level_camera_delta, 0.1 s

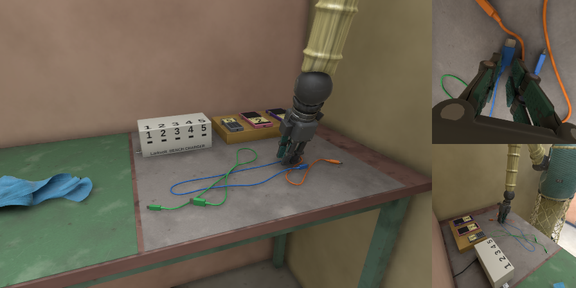R 208 364 708, -9 95 31, 26 32 -91, 19. Camera 394, -1 42 91, 100 1 0

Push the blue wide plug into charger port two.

R498508505499500500499
